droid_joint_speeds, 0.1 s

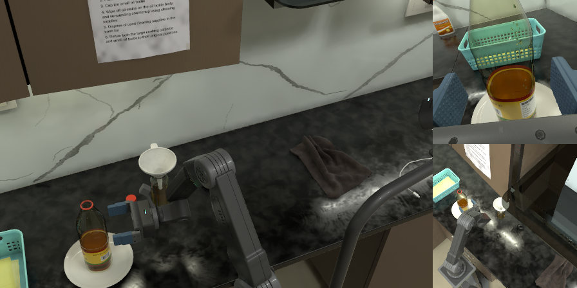R joints -12 31 119 107 81 -152, 347 264 162, 13 99 0, 99 -13 0, 94. Camera -607 398 1336, 67 -30 -68, -40 -92 2

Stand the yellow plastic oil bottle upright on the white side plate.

done
